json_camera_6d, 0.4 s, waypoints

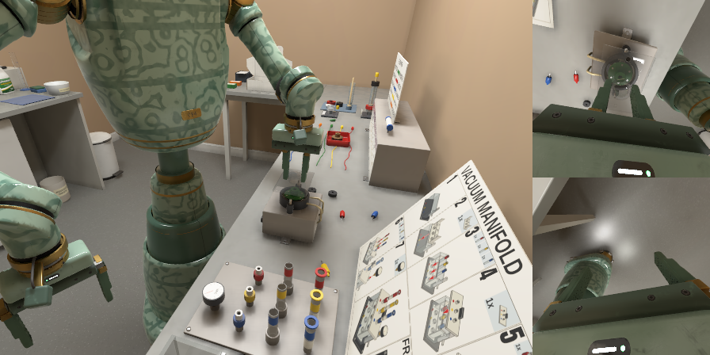R -334 232 491, -2 88 48, -71 33 -62, 110. L 71 -6 715, -2 87 49, -96 -16 25, 33. Base. Camera 1282, 2 -88 -48
{"right": {"position": [-0.334, 0.232, 0.491], "rotation": [0.703, 0.355, -0.617, -0.711, 0.327, -0.622], "gripper": 0.110}, "left": {"position": [0.071, -0.006, 0.715], "rotation": [-0.295, 0.462, -0.836, -0.955, -0.159, 0.249], "gripper": 0.033}, "base": [0.000, 0.000, 0.000]}

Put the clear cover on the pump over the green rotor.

{"right": {"position": [-0.334, 0.231, 0.492], "rotation": [0.702, 0.354, -0.617, -0.711, 0.327, -0.622], "gripper": 0.110}, "left": {"position": [0.071, 0.007, 0.711], "rotation": [-0.293, 0.455, -0.841, -0.956, -0.158, 0.248], "gripper": 0.028}, "base": [0.000, 0.000, 0.000]}
